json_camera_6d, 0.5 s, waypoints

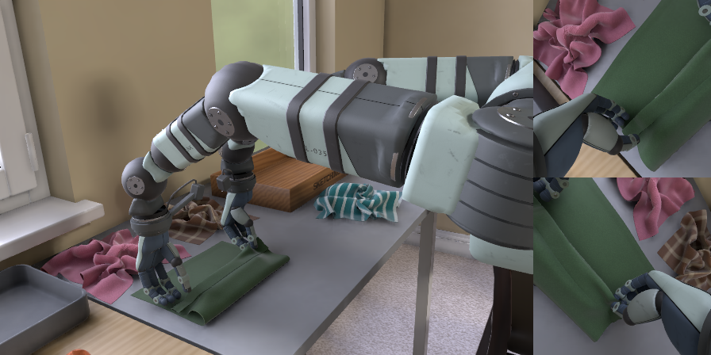R -28 134 991, 55 83 -7, -62 47 63, 0, tips 13 36 102, 19 46 105, 4 44 104, -10 41 102. L -147 191 848, 55 83 -10, 61 -48 -63, 26, tips 13 -20 105, 18 -59 105, 3 -59 105, -11 -60 102. Base. Camera 1223, -4 -94 -33
{"right": {"position": [-0.028, 0.134, 0.991], "rotation": [-0.553, 0.302, -0.776, -0.622, 0.469, 0.627], "gripper": 0.000, "thumb": [0.013, 0.036, 0.102], "index": [0.019, 0.046, 0.105], "middle": [0.004, 0.044, 0.104], "ring": [-0.010, 0.041, 0.102]}, "left": {"position": [-0.147, 0.191, 0.848], "rotation": [0.569, -0.291, 0.769, 0.607, -0.482, -0.632], "gripper": 0.026, "thumb": [0.013, -0.020, 0.105], "index": [0.018, -0.059, 0.105], "middle": [0.003, -0.059, 0.105], "ring": [-0.011, -0.060, 0.102]}, "base": [0.000, 0.000, 0.000]}

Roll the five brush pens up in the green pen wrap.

{"right": {"position": [-0.028, 0.134, 0.991], "rotation": [-0.553, 0.302, -0.776, -0.622, 0.469, 0.627], "gripper": 0.000, "thumb": [0.015, 0.052, 0.094], "index": [0.017, 0.034, 0.099], "middle": [0.003, 0.041, 0.102], "ring": [-0.010, 0.041, 0.102]}, "left": {"position": [-0.182, 0.194, 0.830], "rotation": [0.570, -0.288, 0.769, 0.661, -0.395, -0.638], "gripper": 0.034, "thumb": [0.012, -0.016, 0.105], "index": [0.018, -0.064, 0.105], "middle": [0.003, -0.064, 0.105], "ring": [-0.011, -0.064, 0.102]}, "base": [0.000, 0.000, 0.000]}
